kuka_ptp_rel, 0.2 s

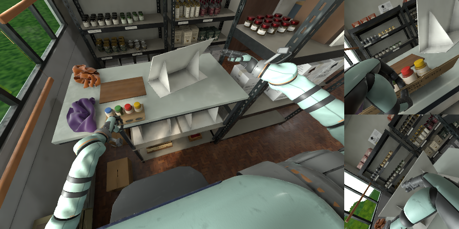R joints -11 74 15 112 -52 21 -139, 461 -376 339, 42 90 10, 89 -40 -22, 81, tips 13 -10 103, 18 89 104, 3 90 105. L joints 4 19 -21 121 25 -60 50, 445 112 74, 34 -39 -86, -92 3 -38, 0, tips 14 -28 91, 16 -41 90, 5 -37 54. Torso joints 326. Base. Camera 86 -24 585, 54 -18 -82, -30 -95 1

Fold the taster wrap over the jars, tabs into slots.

R: PTP_REL {A1 -0.06, A2 -0.03, A3 0.09, A4 0.01, A5 0.00, A6 0.05, A7 -0.03}
L: PTP_REL {A1 7.03, A2 0.01, A3 1.97, A4 -1.29, A5 10.54, A6 -14.31, A7 5.98}
L: SET_thumb({thumb_x -0.3, thumb_y -1.0, thumb_z -1.0})
L: SET_middle({middle_x 0.0, middle_y -1.0, middle_z -1.2})
